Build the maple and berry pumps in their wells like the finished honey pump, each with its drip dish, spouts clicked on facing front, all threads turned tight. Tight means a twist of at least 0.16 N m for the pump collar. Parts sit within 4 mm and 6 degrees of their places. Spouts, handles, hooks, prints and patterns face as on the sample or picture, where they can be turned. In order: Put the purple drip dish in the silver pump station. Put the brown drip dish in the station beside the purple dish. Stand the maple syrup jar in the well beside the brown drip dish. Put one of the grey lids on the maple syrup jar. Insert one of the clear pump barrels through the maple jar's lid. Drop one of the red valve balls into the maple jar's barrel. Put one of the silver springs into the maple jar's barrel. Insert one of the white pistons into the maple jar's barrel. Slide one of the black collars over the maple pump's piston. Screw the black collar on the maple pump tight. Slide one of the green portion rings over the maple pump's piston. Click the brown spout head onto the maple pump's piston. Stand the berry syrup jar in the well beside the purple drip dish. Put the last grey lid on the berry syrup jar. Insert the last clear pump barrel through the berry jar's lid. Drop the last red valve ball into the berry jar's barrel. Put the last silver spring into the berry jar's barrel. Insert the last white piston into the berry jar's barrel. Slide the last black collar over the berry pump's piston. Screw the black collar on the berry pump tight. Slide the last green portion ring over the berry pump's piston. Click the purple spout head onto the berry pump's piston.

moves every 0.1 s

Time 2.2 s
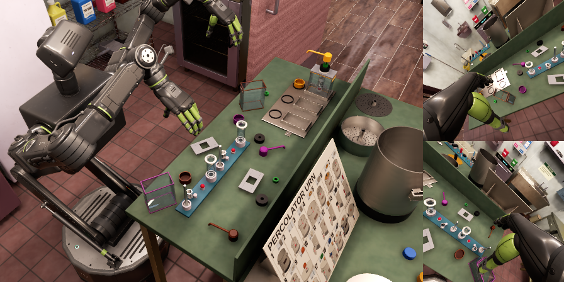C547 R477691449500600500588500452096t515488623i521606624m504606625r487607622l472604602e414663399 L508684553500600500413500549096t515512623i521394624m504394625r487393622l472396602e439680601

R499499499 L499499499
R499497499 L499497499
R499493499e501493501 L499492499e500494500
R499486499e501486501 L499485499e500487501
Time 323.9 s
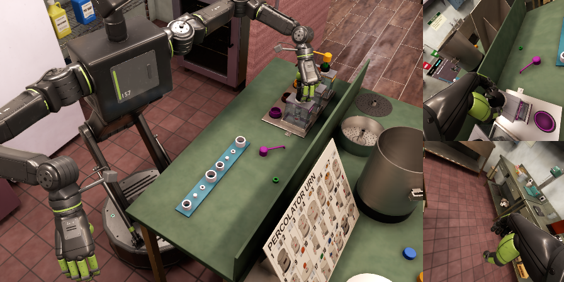C547 R429702346500600500530500405050t515514624i521579625m504580625r488580622l473582609e352665400 L585728524500600499483501598033t516477624i525429626m506430625r490459557l478459552e527671596

L499500499500549500500
L498500499500552500500
L498500499500551500500
L498500500500544500500
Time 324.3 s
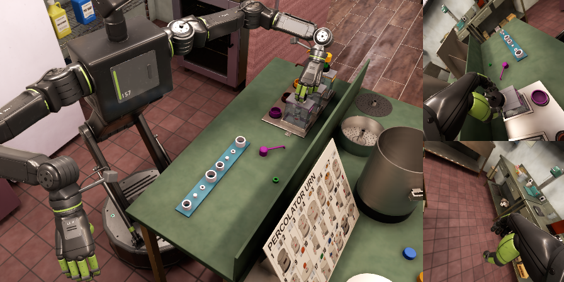C547 R429702346500600500530500405050t515514624i521579625m504580625r488580622l473582609e352665400 L585728524500600498546501589033t516477624i525429626m506430625r490458556l478458551e539677581

L498500500500535500500t501479495i498510498m500509497r500499500
L498499500501521500500t500493499i499504499m500503499
L498499500501508500500t500501500i500499500m500499500r500501500
L499499501501501500500t500503500i500497500m500497500r500501500
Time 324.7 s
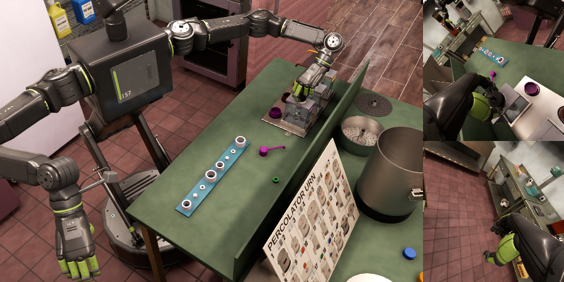C547 R429702346500600500530500405050t515514624i521579625m504580625r488580622l473582609e352665400 L585728523499600498579502561035t516479625i524429626m506429625r490457556l478458551e543679572

L499499501501496500500t500504500i500495500m500495500
L499499501500487500500t499505500i500494500m500494500r500501504l501502502
L499499501500476500500i500497500m500496500l500501503
L499499501500464500500t499501500i499499500r500501507l500501504
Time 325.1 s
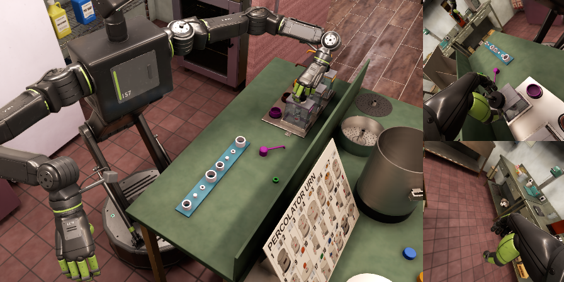C547 R429702346500600500530500405050t515514624i521579625m504580625r488580622l473582609e352665400 L585728523499600498570502572045t516483625i525423626m507424625r490459558l478459552e541678577

L499498501500454500500l500501503
L499498501500450500500r500500504l501503504
L499498501500450499500r500500502l501502503e472487536
L499498500500453499500r500500502l501501503
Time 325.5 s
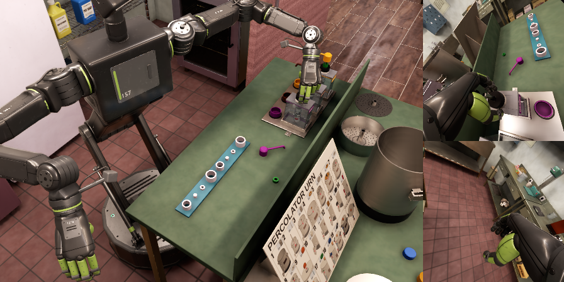C547 R429702346500600500530500405050t515514624i521579625m504580625r488580622l473582609e352665400 L585728524500600500499500600046t515484625i524423626m507423625r490460564l479462557e530672593

L499498500499457499500r500500502
L499498500499461499500e484490515
L499499500500464500500l500499501
L499499500500465500500
